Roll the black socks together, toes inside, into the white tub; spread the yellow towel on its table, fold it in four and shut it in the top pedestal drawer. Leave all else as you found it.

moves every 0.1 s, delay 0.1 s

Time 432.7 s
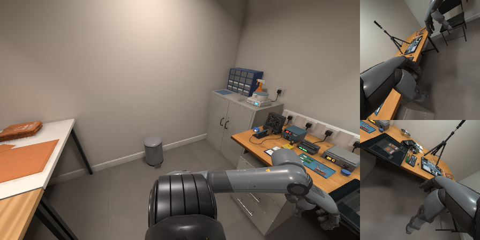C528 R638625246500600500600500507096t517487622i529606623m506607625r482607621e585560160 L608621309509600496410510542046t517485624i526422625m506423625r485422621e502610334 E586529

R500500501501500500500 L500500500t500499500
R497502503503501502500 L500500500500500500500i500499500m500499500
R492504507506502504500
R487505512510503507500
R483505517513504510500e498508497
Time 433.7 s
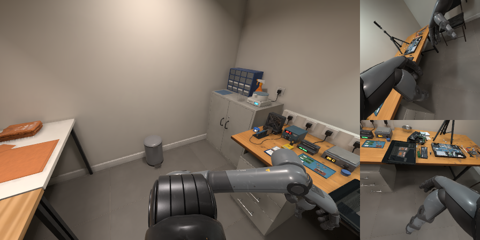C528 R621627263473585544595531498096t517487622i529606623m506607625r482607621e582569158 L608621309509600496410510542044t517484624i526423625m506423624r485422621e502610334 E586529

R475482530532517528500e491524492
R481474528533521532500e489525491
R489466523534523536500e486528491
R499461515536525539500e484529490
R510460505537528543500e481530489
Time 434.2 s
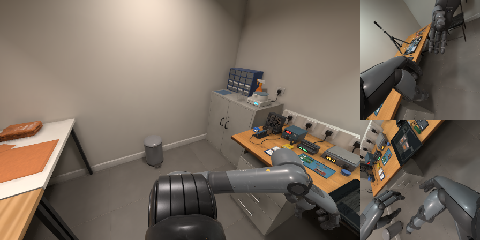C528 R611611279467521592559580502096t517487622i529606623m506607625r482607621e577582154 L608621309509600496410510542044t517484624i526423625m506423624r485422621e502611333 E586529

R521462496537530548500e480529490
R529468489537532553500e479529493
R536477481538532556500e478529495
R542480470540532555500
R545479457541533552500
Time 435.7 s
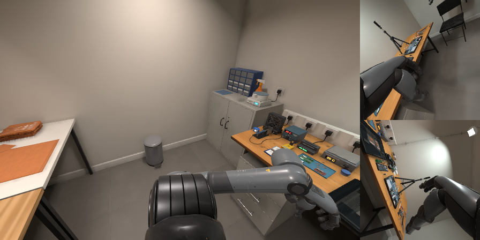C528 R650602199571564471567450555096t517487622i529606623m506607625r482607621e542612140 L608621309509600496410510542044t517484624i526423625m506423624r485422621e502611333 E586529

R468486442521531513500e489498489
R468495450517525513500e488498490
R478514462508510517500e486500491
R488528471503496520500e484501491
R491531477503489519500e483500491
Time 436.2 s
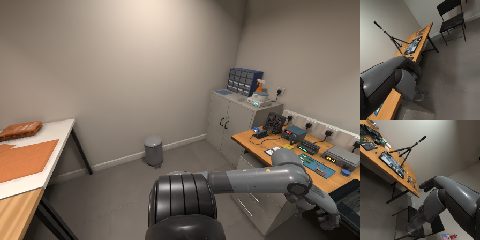C528 R635606171534590474594469513096t517487622i529606623m506607625r482607621e533612133 L608621309509600496410510542044t517484624i526423625m506423624r485422621e502611333 E586529

R489527481504488516500e483500492
R487523484504488513500e483500492
R486518487505488511500e484500493
R486514490506488509500
R486511491506489507500
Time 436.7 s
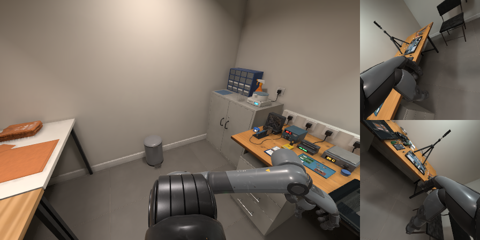C528 R628617164516598486594489532096t517487622i529606623m506607625r482607621e525612129 L608621309509600496410510542044t517484624i526423625m506423624r485422621e502611333 E586529

R487509492506490505500
R488506494506491504500
R489504496505492503500
R490502497504493502500
R492501497504494501500
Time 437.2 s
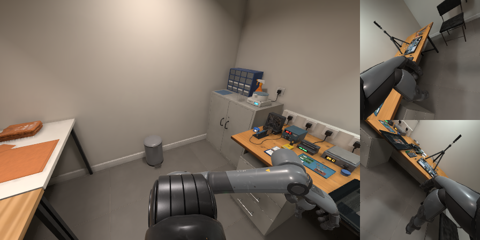C528 R621621161510600499588492547096t517487622i529606623m506607625r482607621e518611126 L608621309509600496410510542044t517484624i526423625m506423624r485422621e502611333 E586529

R494500497504496501500
R495500498503497501500
R496501499502497501500
R498500499
hold
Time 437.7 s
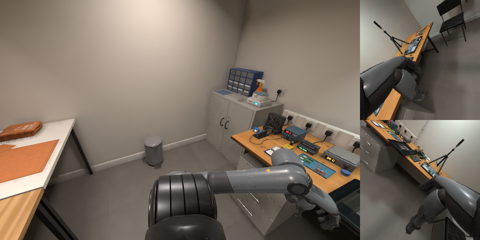C528 R618621160508600505584490553096t517487622i529606623m506607625r482607621e515610125 L608621309509600496410510542044t517484624i526423625m506423624r485422621e502611333 E586529

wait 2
E486509
E459526
E425547
E398563
R499500500 E386571
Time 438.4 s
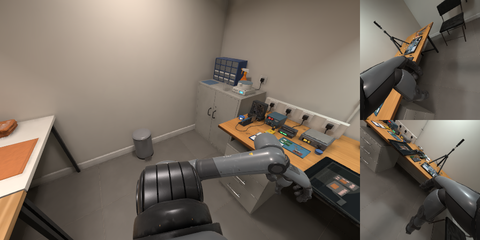C533 R626620178507600506576490564096t517487622i529606623m506607625r482607621e529609129 L596619325509600497405510529044t517484624i526423625m506423624r485422621e487609333 E578534

E393566
E419551
hold
hold
hold
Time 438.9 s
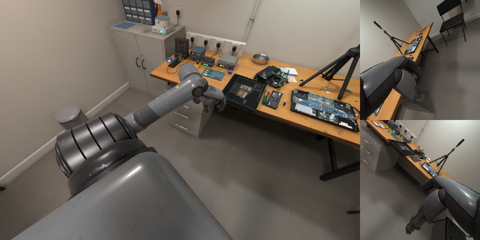C551 R636614249504600509535490593096t517487622i529606623m506607625r482607621e574603160 L538614363509600502403510479044t517484624i526423625m506423624r485422621e439603318 E549552

hold
hold
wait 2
B500500501
B500500504
B500500509
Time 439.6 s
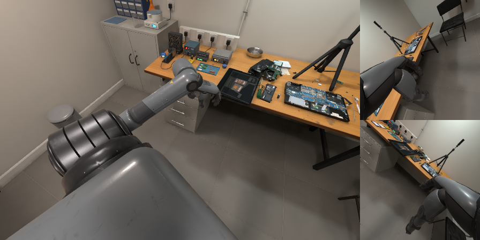C552 R635614253503600509533490594096t517487622i529606623m506607625r482607621e576603162 L535613364509600502403510477044t517484624i526423625m506423624r485422621e437603317 E547553

B500500516
B500500522
R500500501 L499500501 B500500527
B500500532
R500500501 L499500500 B500500537
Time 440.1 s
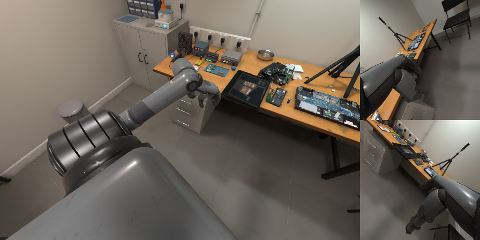C552 R635614253503600509533490594096t517487622i529606623m506607625r482607621e576603162 L535613364509600502403510477044t517484624i526423625m506423624r485422621e437603317 E547553

B500500542
R499499501 L499500500 B500500546
B500500551
B500500555
B500500559
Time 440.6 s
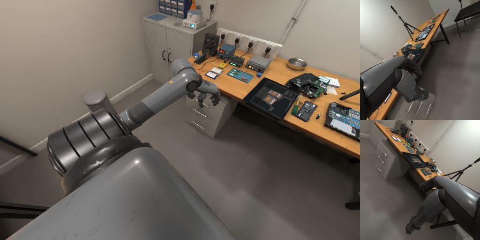C552 R635614253503600509533490594096t517487622i529606623m506607625r482607621e576603162 L535613364509600502403510477044t517484624i526423625m506423624r485422621e436603317 E547553

B500500563
R500500500 L499500500 B500500567
B500500571
B500500574
B500500576
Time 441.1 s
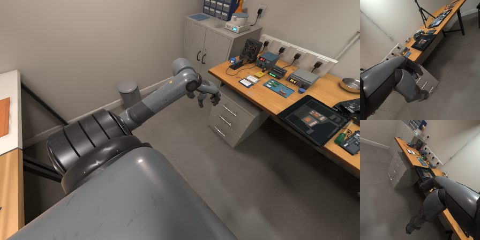C552 R635614253503600509533490594096t517487622i529606623m506607625r482607621e574603160 L534613364509600502403510477044t517484624i526423625m506423624r485422621e439603319 E547553

B500500579
B500500581
B500500583
R499500501500499500500 B500500584
B500500585
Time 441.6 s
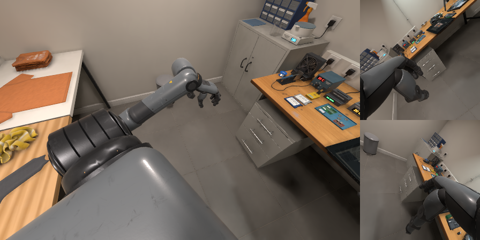C552 R635614253503600509533490594096t517487622i529606623m506607625r482607621e574603159 L534613364509600502403510477044t517484624i526423625m506423624r485422621e439603319 E547553

B500500586
B500500587
L499499500 B500500587
B500500586
B500500585
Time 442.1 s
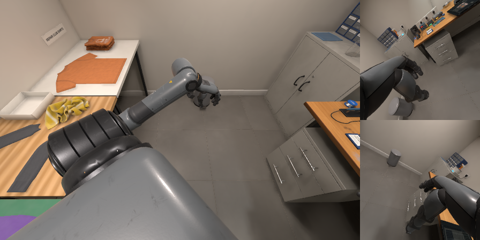C552 R635614253503600509532491594096t517487622i529606623m506607625r482607621e576602162 L534613365509600502403510477044t517484624i526423625m506423624r485422621e436603317 E547553

B500500584
B500500582
B500500580
B500500578
B500500576
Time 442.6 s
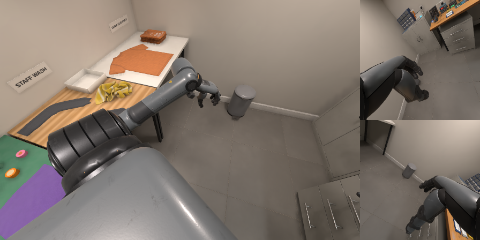C552 R635614253503600509532491594096t517487622i529606623m506607625r482607621e574602160 L534613365509600502403510477044t517484624i526423625m506423624r485422621e439603319 E547553

B500500573
R500500499 B500500570
L501500499 B500500566
B500500562
B500500557
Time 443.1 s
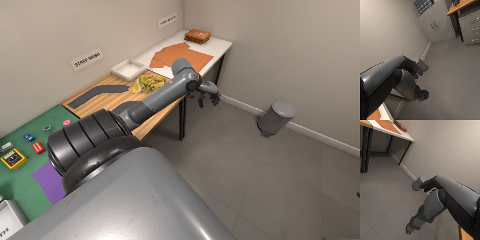C552 R635614253503600509532491594096t517487622i529606623m506607625r482607621e576602162 L534613364509600502403510477044t517484624i526423625m506423624r485422621e436603317 E547553

B500500553
B500500549
R500499499 B500500545
B500500540
B500500534
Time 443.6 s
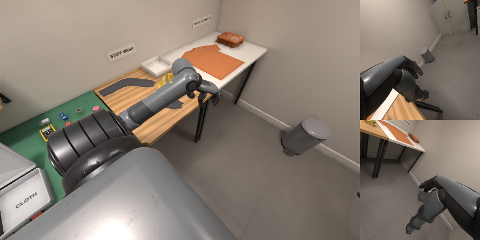C552 R635613253503600509532490594096t517487622i529606623m506607625r482607621e576602162 L535613364510600502403510477044t517484624i526423625m506423624r485422621e437603317 E547553

L501500500 B500500529
B500500524
R501500499 B500500519
R500500499501501500500 B500500513
R500500499 L501500499 B500500507
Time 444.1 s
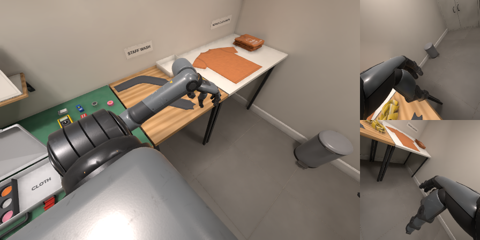C552 R635613253503600509533490594096t517487622i529606623m506607625r482607621e576602161 L535613364509600502403510477044t517484624i526423625m506423624r485422621e437603317 E547553

R500500499500500500500
hold
L500499500
hold
hold
hold
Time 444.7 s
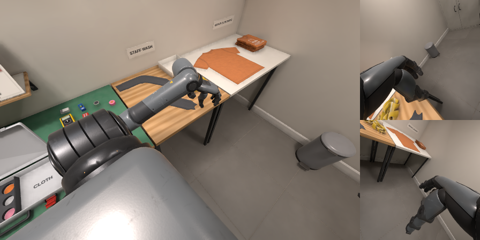C552 R635614253503600509533490594096t517487622i529606623m506607625r482607621e576603162 L535613364509600502403510477044t517484624i526423625m506423624r485422621e437603317 E547553

B503500500
B512500500
B523500500
B533500500
B542500500
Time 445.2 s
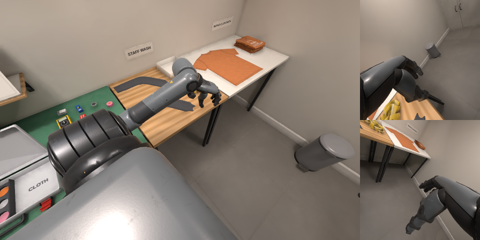C552 R635613253504599510533490594096t517487622i529606623m506607625r482607621e576603162 L535613364510599503403510477044t517484624i526423625m506423624r485422621e437603318 E547553

B550500500
B556500500
B561500500
B565500500
B567500500
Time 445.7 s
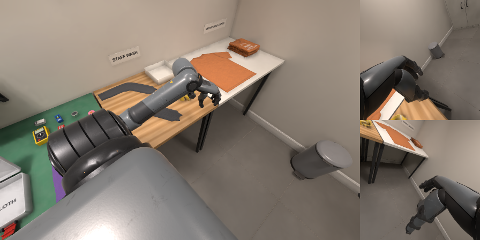C552 R635613253503599510533490594096t517487622i529606623m506607625r482607621e573603160 L535613364510600503403510477044t517484624i526423625m506423624r485422621e434603315 E547553

B567500500
B565500499
B561500499
B556500500
B549500500
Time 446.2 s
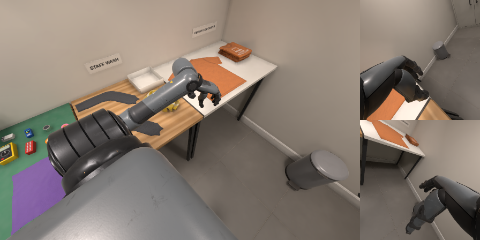C552 R635614253503600509533490594096t517487622i529606623m506607625r482607621e573602159 L535613364509600502403510477044t517484624i526423625m506423624r485422621e434603315 E547553

B541500500
B532500500
B523500500
B512500500
B504500501
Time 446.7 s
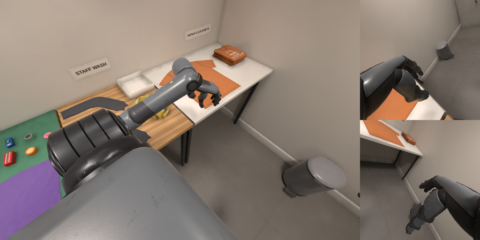C552 R635614253503600509533490594096t517487622i529606623m506607625r482607621e575602161 L535614364509600502403509477044t517484624i526423625m506423624r485422621e436603316 E547553

B501500506
B503500514
B505500522
B508500529
L500501502 B510500535
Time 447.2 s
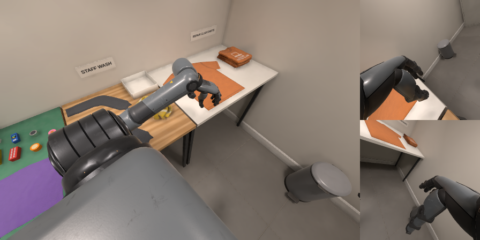C552 R635614253503599510533490594096t517487622i529606623m506607625r482607621e575603161 L535613364509600503403510477044t517484624i526423625m506423624r485422621e437603318 E547553

R500500501 B511500541
R499500501 B512501547
L499500500 B514501552
B516501557
B518501561
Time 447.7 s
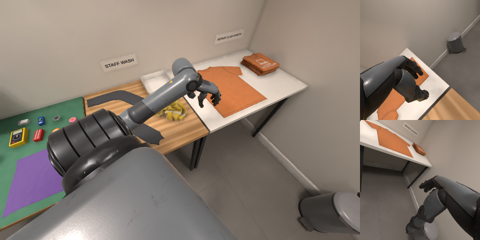C552 R635614253503599510533490594096t517487622i529606623m506607625r482607621e574603160 L535613365509600502403510477044t517484624i526423625m506423624r485422621e438603318 E547553

R500500501 L500500500 B519501567
L499500500 B519501571
B520502575
B521502578
B522502580
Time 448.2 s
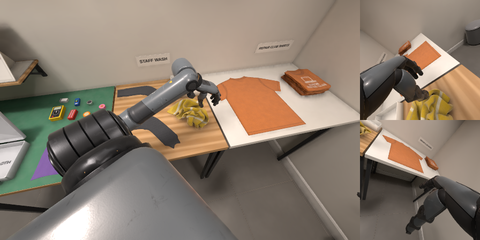C552 R635614253503599510533490594096t517487622i529606623m506607625r482607621e573603159 L534613364509600502403510477044t517484624i526423625m506423624r485422621e438603318 E547553

R500500501 B523502580
B523502582
B523502583
B523502583
B523502583
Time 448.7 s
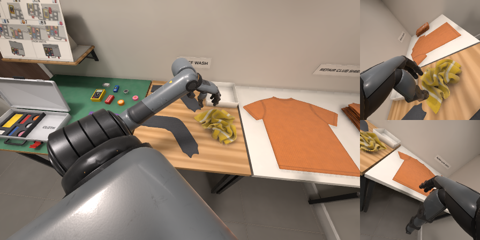C552 R635614253503600509533490594096t517487622i529606623m506607625r482607621e573603158 L534613364509600502403510477044t517484624i526423625m506423624r485422621e438603318 E547553

B523502582
B522502580
B522502577
B521502574
B520502571
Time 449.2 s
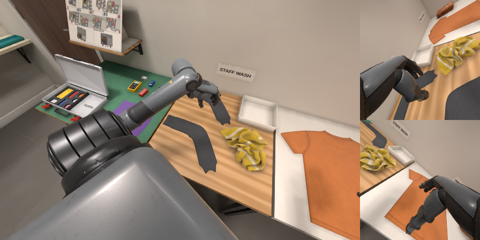C552 R635614253503600509533490594096t517487622i529606623m506607625r482607621e573603159 L534613364509600502403510477044t517484624i526423625m506423624r485422621e438603318 E547553

B519502568
B518502564
B516502558
R500500499 B514501553
B513501548
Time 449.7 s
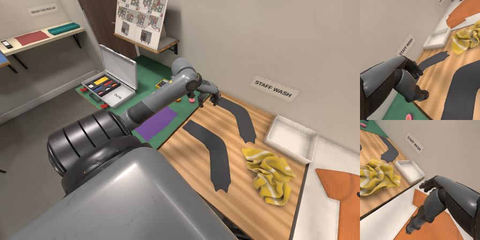C552 R635614253503600509533490594096t517487622i529606623m506607625r482607621e574603159 L534613364509600502403510477044t517484624i526423625m506423624r485422621e437603317 E547553

B512501543
B510501537
L501500500 B508501530
R500499499 B506501524
B504501517
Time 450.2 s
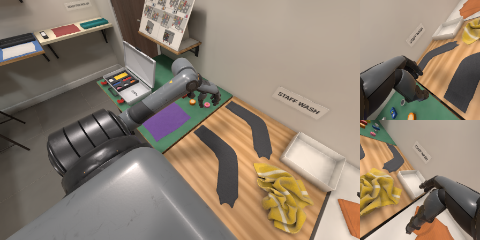C552 R635614253503600509533490594096t517487622i529606623m506607625r482607621e575603161 L535613364509600502403510477044t517484624i526423625m506423624r485422621e437603317 E547553

R500499498 L501499499 B503501510
hold
hold
hold
hold
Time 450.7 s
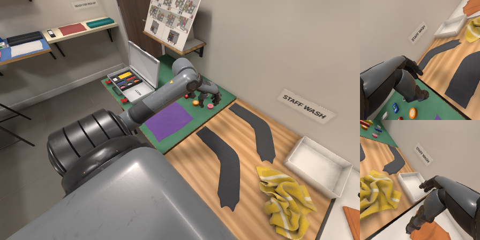C552 R635613253503600509533490594096t517487622i529606623m506607625r482607621e576602162 L535613364509600502403510477044t517484624i526423625m506423624r485422621e437603317 E547553

hold
hold
B500500500 E495500
E477500
E446500
E413500
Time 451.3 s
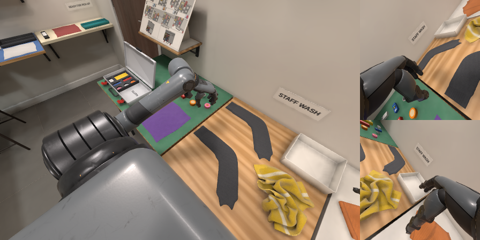C552 R633613264502600510525490596096t517487622i529606623m506607625r482607621e582603169 L524613367509600503405510469044t517484624i526423625m506423624r485422621e430603312 E542553

E387500
E375500
E379500
E399500
E433500
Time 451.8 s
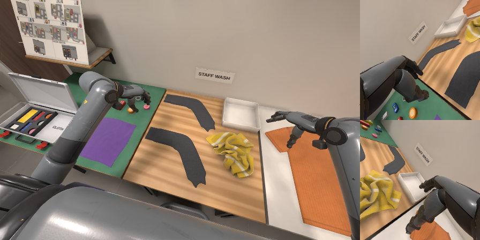C552 R591613336496600509464490593096t517487622i529606623m506607625r482607621e605603228 L442613356506600508441510420044t517484624i526423625m506423624r485422621e398603257 E507553

hold
hold
hold
hold
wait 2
R487505504t500501500i500499500m500499500r500499500 L503505512500501500500m500501500r500501500
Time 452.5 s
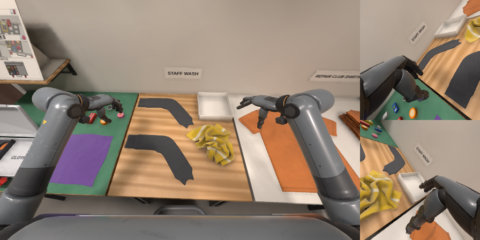C552 R578613346495600509453490588096t517487622i529606623m506607625r482607621e605603241 L428613348505600509451510413044t517484624i526423625m506423624r485422621e396603244 E500553

R474511509499499500500t500503501i500498501r501494500 L506511523t500499499m500499500
R469514512499499499500t500515504i499492503m500495501 L506514529499502500500i500501500m500501500
R469513511499499499500t500503501i499492501m500495500r500497500 L506514529499502501500t500499500i500500501m500499500r500501500
R470513510t500505501r500495500 L507512528t500496500i500502500m500501500
R470512509500499500500t500501499m500495499 L507512526500501500500t500499500i500501500m500501500
